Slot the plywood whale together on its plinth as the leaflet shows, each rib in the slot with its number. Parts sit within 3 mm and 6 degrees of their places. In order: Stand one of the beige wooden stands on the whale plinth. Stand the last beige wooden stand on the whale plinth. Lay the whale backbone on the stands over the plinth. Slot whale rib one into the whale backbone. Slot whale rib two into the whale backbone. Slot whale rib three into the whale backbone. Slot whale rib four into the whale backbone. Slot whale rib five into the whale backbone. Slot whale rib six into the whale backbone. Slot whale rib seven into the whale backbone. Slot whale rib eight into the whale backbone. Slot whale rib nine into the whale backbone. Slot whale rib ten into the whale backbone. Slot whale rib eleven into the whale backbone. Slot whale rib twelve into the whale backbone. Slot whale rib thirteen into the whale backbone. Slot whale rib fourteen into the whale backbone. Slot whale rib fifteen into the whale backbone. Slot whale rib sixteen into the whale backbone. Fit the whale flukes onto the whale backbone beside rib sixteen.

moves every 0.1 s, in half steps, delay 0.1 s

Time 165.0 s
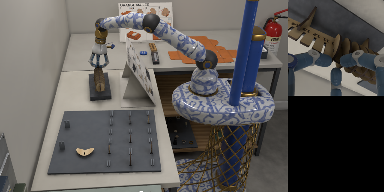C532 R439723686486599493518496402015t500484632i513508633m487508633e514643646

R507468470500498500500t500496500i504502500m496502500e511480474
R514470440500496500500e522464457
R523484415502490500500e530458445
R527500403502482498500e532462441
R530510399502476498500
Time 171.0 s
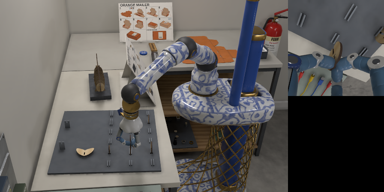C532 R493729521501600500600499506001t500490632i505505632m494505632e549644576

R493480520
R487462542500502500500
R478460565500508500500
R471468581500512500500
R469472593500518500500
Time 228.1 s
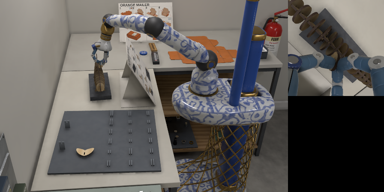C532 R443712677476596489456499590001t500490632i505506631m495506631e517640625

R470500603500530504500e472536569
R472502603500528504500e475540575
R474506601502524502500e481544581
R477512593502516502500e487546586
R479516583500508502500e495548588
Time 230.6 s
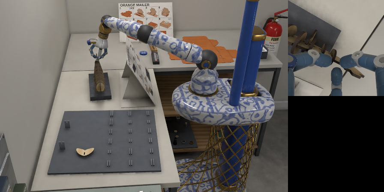C532 R433726718470595497483498598015t500484632i512508632m487508632e508663661

R500496500
R500486500
R500472500
R500456500
R500448500
R500466500
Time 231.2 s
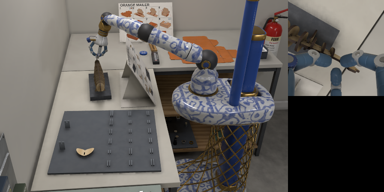C532 R433721718470595497483498598016t500484632i513508633m487508632e509661662

R502488500
hold
hold
hold
B500507500
B501519500
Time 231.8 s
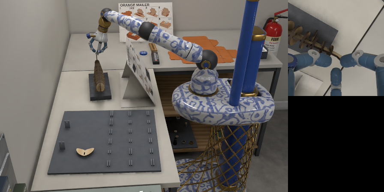C532 R433716718470595497483498598016t500484632i513508633m487508632e509659662

B501531500
B501541501
B502547500
B502549500
B502548501
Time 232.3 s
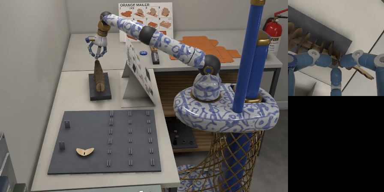C532 R434716700470595496483498598016t500484632i513508633m487508632e511659645

B502543500
B501533500
B500521500
B500509500
hold
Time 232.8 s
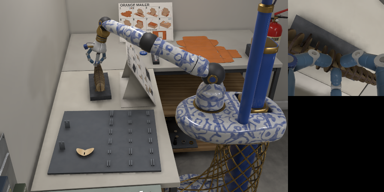C532 R435716680470595497483498598016t500484632i513508633m487508632e512659625

hold
hold
hold
hold
hold
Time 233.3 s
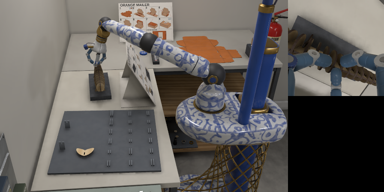C532 R435716680470595497482498598016t500484632i513508633m487508632e512659624

hold
R501480472
R502466442500496498500
R505472412502490496500
R506492400502486496500
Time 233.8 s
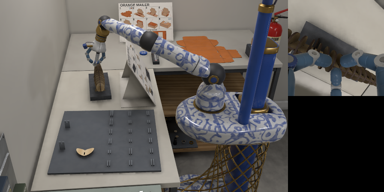C532 R436712671471596496480498598016t500484632i513508633m487508632e512655618

R504504394504482494500e503474410
R504508392504480492500t500497500i503501500m497501500e505484414
R504512392504480492500t500492500i508504500m492504500e509486424
R506516396504478492500t500486502i512507500m488507500e513490430
R506516396504478492500t500486502i513508502m487508502e512494434
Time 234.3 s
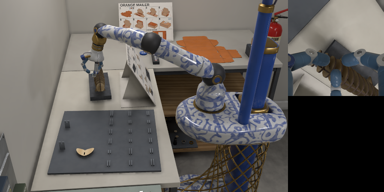C532 R437714642476597495463495593026t500478633i518510633m482510632e514647595

R504516394502478492500t500490502e512496438
R504518394502478492500e514500440
R504520396504480492500m498501501
R504520394504478492500
R504522394504478492500
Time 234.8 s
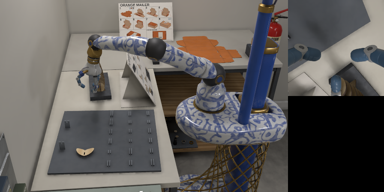C532 R438719614483598495445495583051t500466635i529517634m471517635e518646577

R504522394502478494500
R504522396502478494500e514516452
R504522396504478494500e512524450
R504524394504478494500
R504524396502480494500
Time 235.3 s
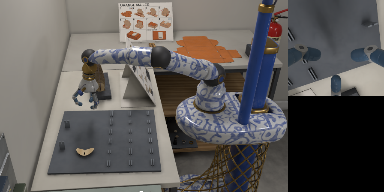C532 R439725585490599496428496570051t500466635i529517634m471517635e522650564

R504526396502480492500
R504526394504478494500
R506528396504478494500
R506528398502480494500e497546474
R504532400502480494500
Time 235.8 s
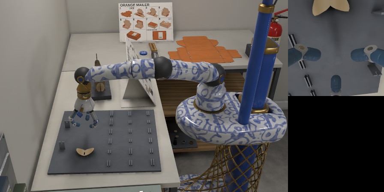C532 R440732556497600499416498554052t500466635i529517634m471517635e523657555

R503534408502484496500
R503532420500490498500
R502532440
R502532458
R501520478
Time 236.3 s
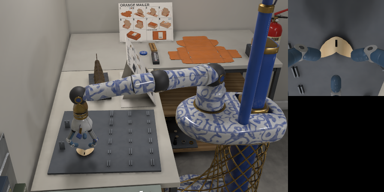C532 R441742535500600501411500545052t500466635i529517634m471517635e520671552

hold
hold
hold
R498516504498500500500
R498534508496500498500
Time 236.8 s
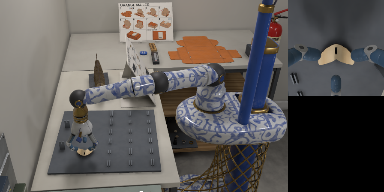C532 R441744533500600500411500545052t500466635i529517634m471517635e520673552

R500540508
R502538502
R500530498
R500520500
R500512502
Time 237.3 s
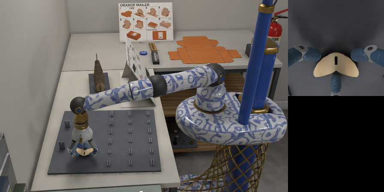C532 R441753534501600499411502545052t500466635i529517634m471517635e519677552

hold
hold
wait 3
R502500498
hold
hold
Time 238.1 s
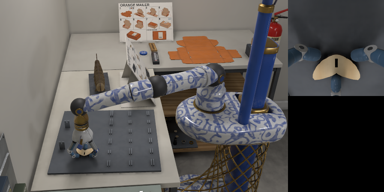C532 R441754534501600499411501545052t500466635i529517634m471517635e519678552

hold
Rt500504498i498498498m502499498
Rt500506498i496497498m504498498
Rt500505498m504498498
Rt500502499i496498499m504498499
Ri496497500m505497500
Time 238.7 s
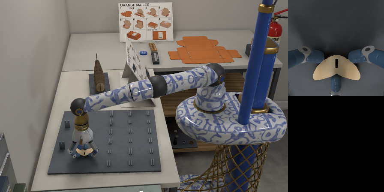C532 R441754534501600499411501545043t500471633i526515633m474515633e519678552

Ri496498500
Rt500496501i496498500m502499500
Rt500504499i498499498m502499498
Rt500507498i495498497m505497497
Rt500509497i493497496m508496496
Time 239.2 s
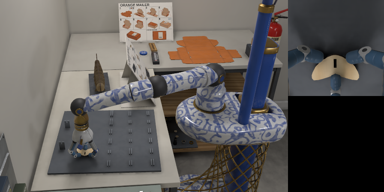C532 R441754534501600499411501545038t500472632i523512632m477513633e519678552

hold
Rt500504499i495498498m507496497
Rt500502499i497499499m504497498
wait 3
R500492500
R500484500
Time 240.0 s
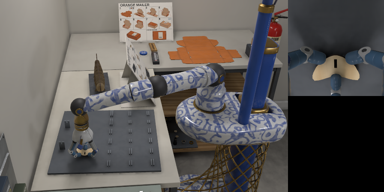C532 R441754534501600499411501545035t500474632i522512632m478513632e519678552

R500474500
R500464500
R500452500
R500448500
R500466502
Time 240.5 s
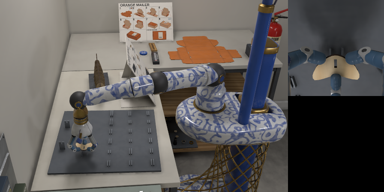C532 R441745534501600499411501545035t500474632i522512632m477513632e519673552

R500488502
hold
hold
Ri496500499m505498498
B500495500
B500485500
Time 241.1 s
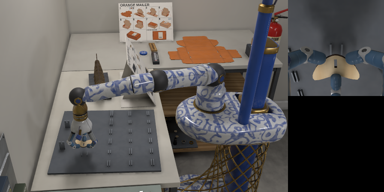C532 R441742534501600499411501545035t500474632i522512632m478513632e519671553

B500475500
R500498504 B500466500
B500457500
B500450500
B499445500
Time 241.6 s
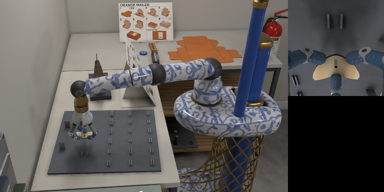C532 R439742552501600499411501545035t500475632i522512632m478513632e518671568

B499440500
B500440500
B500438500
B500441500
B500446500
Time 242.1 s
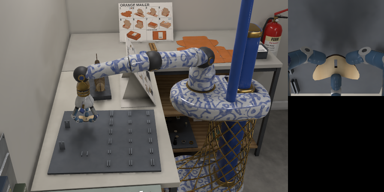C532 R436742585501600499411502545035t500475632i522512632m478513632e515671600

B500452500
B500458500
B500468499
B499477500
B500488500
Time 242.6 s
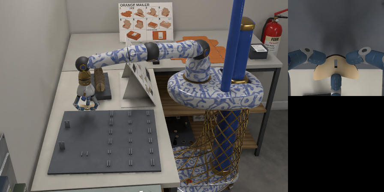C532 R434742607501600498411502545035t500475632i522512632m478513632e512671625

hold
hold
hold
hold
hold
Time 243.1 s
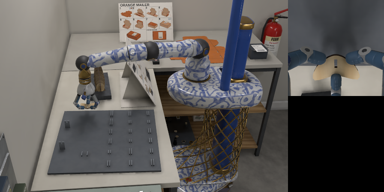C532 R433742609501600499411501545035t500475632i522512632m478513632e512671628

hold
hold
R493482520
R484464543500500502500t500501500i495500498m506498497
R480458567500500506500
R479464583500498508500
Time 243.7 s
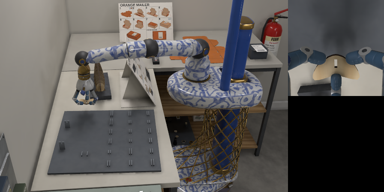C532 R431737615500600498411500545035t500474632i522513632m478513632e512669629

R479468591500496510500
R480470597499498514500
R482470601499498516500e512456512
R486472602501496514500
R488476602501498514500
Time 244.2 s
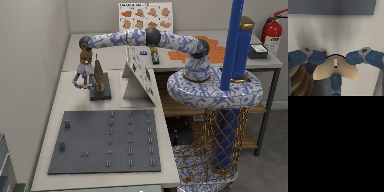C532 R426729641488599497410490543035t500474632i522513632m478513632e514656634

R492476602499498514500
R496476604499498514500
R496476604499498514500
R498476602501498514500e503468536
R502478602501496514500e505470536
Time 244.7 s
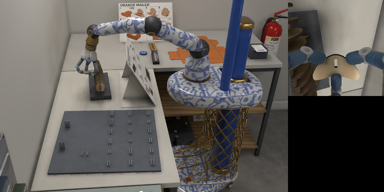C532 R424722669475597495411479541035t500474632i522513632m478513632e515645643

R506478604499496516500e504470544
R510480604499498514500e504472548
R512480605499498514500e504472552
R514482603499498514500e504474554
R518484605499498514500e504478558
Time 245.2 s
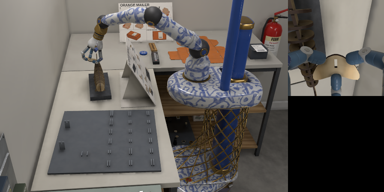C532 R426717697462592494414467538035t500474632i522513632m478513632e516637656

R520486603499498514500e504484558
R521492593500498510500
R521500581
R518512563500500502500
R512522542
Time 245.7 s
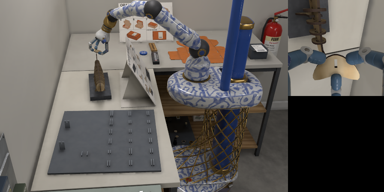C532 R431715722454588493417459537035t500474632i522513632m478513632e516634671

R507518522
hold
hold
Rt500502499m505499498
hold
hold
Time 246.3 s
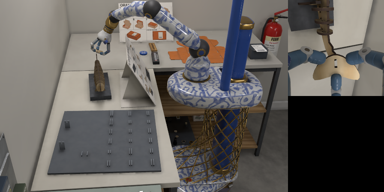C532 R433718726453588493417459537035t500474632i522513632m478513632e515635675

R496508500
R492516502500498498500
R494516502
R498510500
R500506500
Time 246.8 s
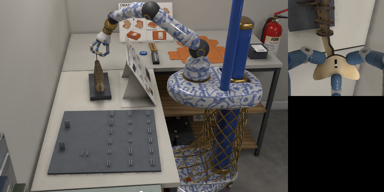C532 R431721726454589493416460536035t500475632i522513632m478514632e514637676

R498502500
R496500500
R496498498
R496500498500500494500
R496500500503500486500
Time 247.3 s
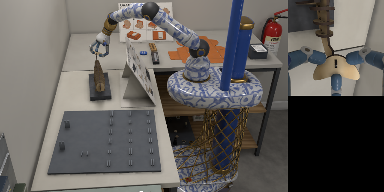C532 R431721726454589493416460536035t500475632i522513632m478514632e513637676

R496502500505500476500
R496502500505500472500
R496502500505500470500
R496502500507500468500
R496502500507500466500
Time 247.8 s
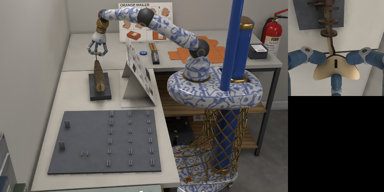C532 R431722726477597496409480535035t500475632i522513632m478514632e507646676

R498502500505500468500
R500504500505500476500
R500504500503500484500
hold
R500502500500500498500
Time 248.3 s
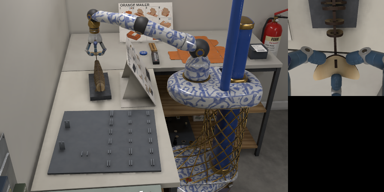C532 R431723726500600501406500535035t500475632i522513632m478514632e501659684

hold
hold
hold
hold
R502502500500500502500
R502504500502502502500t500501499i497500498m504499498
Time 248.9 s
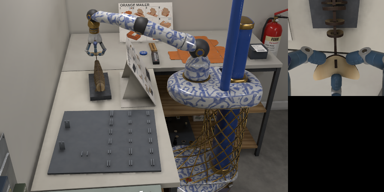C532 R431723726500600501406500535035t500475632i522513632m478514632e501660684

R502504500i499500500m501500500
Rt500499500i501500500m499500500
R500500500t500498500i501501500m499501500
Rt500497500i502501500m498501500
Rt500497500i502502500m498501500
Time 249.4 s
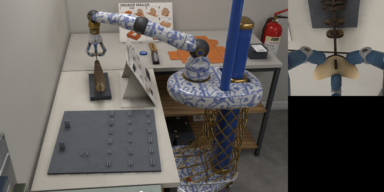C532 R431724726500600502407499536037t500474632i522513632m477514633e501659682

Rt500495502i505503502m495503502
Rt500495502i505503502
Rt500496502i504502502
hold
hold
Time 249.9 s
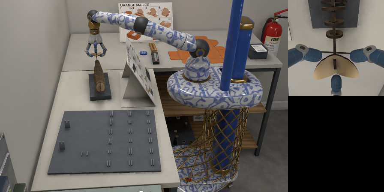C532 R431724726500600502407499536050t500467634i528517634m472517634e501659682

Rm499500500
Ri501500500
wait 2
R500488500
R502474500
R512456496
R524442493t500498502i502501503m498501503
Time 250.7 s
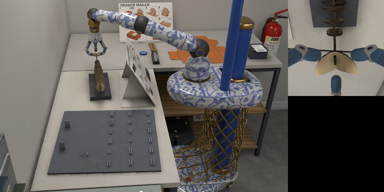C532 R432720726500600502407499535051t500467634i529517634m471517634e502658683

R543432486t500494508i507504510m493504510e524442457
R559430480t500488511i511506511m489506511e534432443
R573436475t500484509i514508508m486508508
R579450475t500485504i514508503m486508503
R575464475t500484501i515509501m485509501
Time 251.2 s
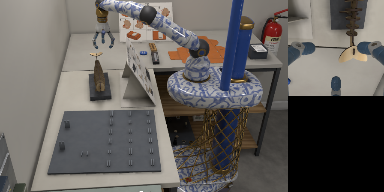C532 R446703721498600502406498535082t500452646i543524646m457525646e510641671

R565478478t500481500i516509500m484509500
R538490487t500480500i516509500m484509500
R512496496t500482500i516509500m484509500
Rt500490501i511507500
Rt500494500
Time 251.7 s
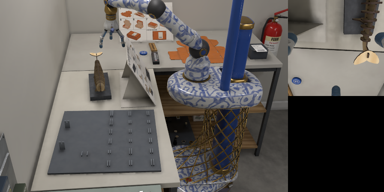C532 R457699717499600502407498535140t500423647i568539647m432539647e520630663

R502500500t500496500
Rt500498499
hold
hold
hold
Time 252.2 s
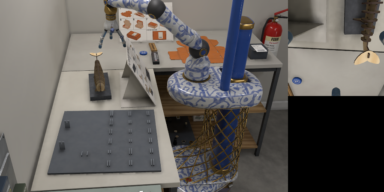C532 R457699717499600502407499536142t500418646i571541647m429541647e520630663

hold
hold
hold
hold
hold
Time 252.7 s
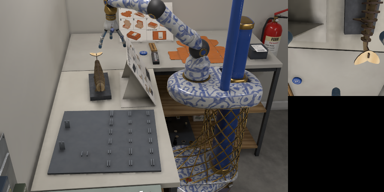C532 R457699717499600502407499536142t500418646i571541647m429541647e520631663

done
